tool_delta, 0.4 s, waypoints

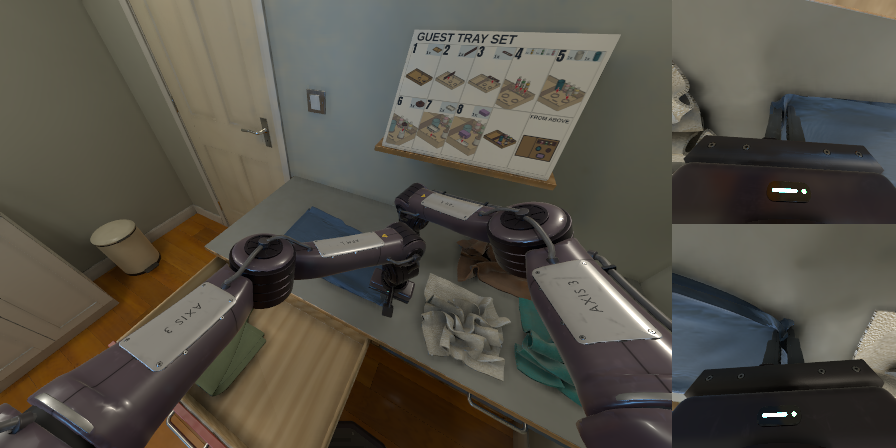R 206 638 472, -10 99 -9, 91 6 -42, 8. L 152 636 348, 1 99 16, -90 -6 42, 6. Base. Head 0 43. Camera 1456, 0 68 73, 100 0 0

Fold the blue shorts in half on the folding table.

R501501489499500501499 L500500491501500500499 B500500500
